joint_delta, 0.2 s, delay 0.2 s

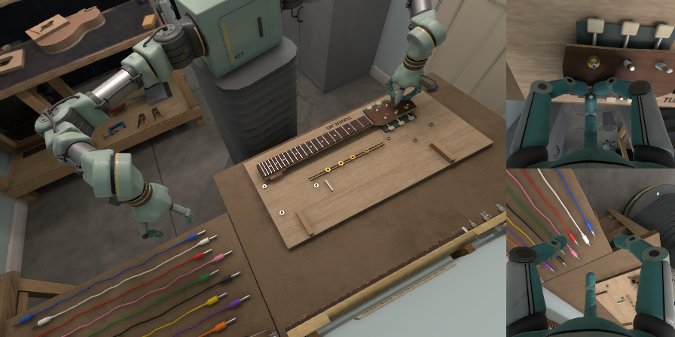R joints 91 77 -83 101 -129 120 52, 420 -483 165, 0 0 -100, -36 93 0, 80, tips 0 -48 147, 42 24 147, -42 24 147. L joints 88 64 -103 105 -122 91 -51, 453 374 45, 0 0 -100, 42 -91 0, 10, tips 0 13 132, 11 -6 132, -11 -6 133. Torso joints 397. Base. Camera 779 -344 739, -51 17 -84, 55 82 -16

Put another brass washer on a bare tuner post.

R500500500500500500500499t500500500i500500500m500500500 L500500500500500500500499t500501500i501500500m499500500 B500500500
